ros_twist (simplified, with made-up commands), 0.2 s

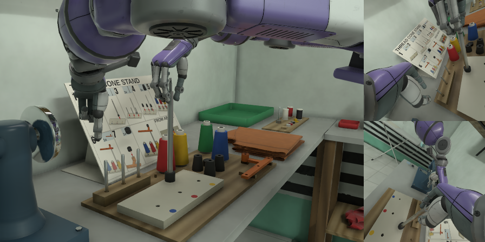R 513 94 248, 0 -1 -100, 20 98 -1, 18, tips 15 30 124, 24 63 125, 6 64 125, -10 40 66. L 576 272 184, 0 0 -100, -77 64 0, 10, tips 15 -29 124, 15 -64 125, 6 -43 75, -10 -40 66. Base. Camera 41 734 360, 55 -81 -21, -82 -57 1

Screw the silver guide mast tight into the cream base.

right_twist: {linear: {x: 0.007, y: 0.004, z: -0.002}, angular: {x: -0.01, y: 0.02, z: 1.88}}
right_gripper: {position: 0.018}
right_thumb: {thumb_x: 0.000, thumb_y: 0.000, thumb_z: 0.000}
right_index: {index_x: 0.000, index_y: -0.005, index_z: 0.000}
right_middle: {middle_x: 0.000, middle_y: -0.005, middle_z: 0.000}
right_ring: {ring_x: 0.000, ring_y: 0.000, ring_z: 0.000}
left_twist: {linear: {x: 0.000, y: 0.000, z: 0.000}, angular: {x: 0.00, y: 0.00, z: 0.00}}
left_gripper: {position: 0.010}
left_thumb: {thumb_x: 0.000, thumb_y: 0.000, thumb_z: 0.000}
left_index: {index_x: 0.000, index_y: 0.000, index_z: 0.000}
left_middle: {middle_x: 0.000, middle_y: 0.000, middle_z: 0.000}
left_ring: {ring_x: 0.000, ring_y: 0.000, ring_z: 0.000}
cmd_vel: {linear: {x: 0.000, y: 0.000}, angular: {z: 0.00}}
